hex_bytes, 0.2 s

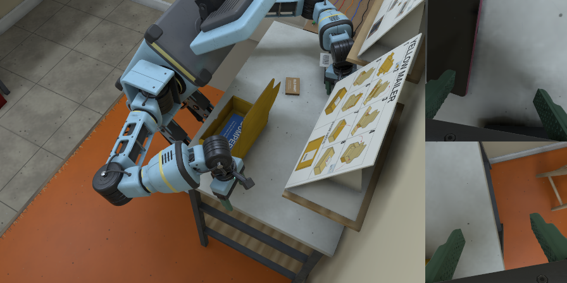R 25 996 446, 23 96 -13, -47 0 -88, 80. L 448 1088 892, 21 97 -13, -79 25 56, 96. Base. Camera 1951, -4 84 54, 100 4 0

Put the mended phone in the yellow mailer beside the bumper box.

80080080080080080044F76D6838B57937EA8071FB800800800
